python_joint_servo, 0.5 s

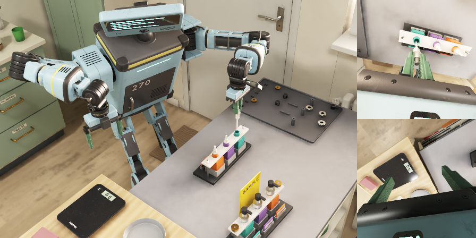R joints 9 125 25 116 122 -80 35, 403 -362 324, 0 0 -100, 0 100 0, 110. L joints 116 43 -81 105 -86 99 80, 488 199 241, 0 0 -100, 30 -95 0, 13. Torso joints 428. Base. Camera 1574 -738 1362, -67 40 -63, 55 83 -6
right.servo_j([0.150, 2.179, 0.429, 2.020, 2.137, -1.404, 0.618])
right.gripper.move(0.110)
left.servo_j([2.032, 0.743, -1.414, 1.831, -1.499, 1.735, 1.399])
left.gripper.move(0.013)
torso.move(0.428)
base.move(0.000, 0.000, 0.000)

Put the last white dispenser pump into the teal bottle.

left.servo_j([1.984, 0.756, -1.430, 1.845, -1.537, 1.691, 1.395])
left.gripper.move(0.000)
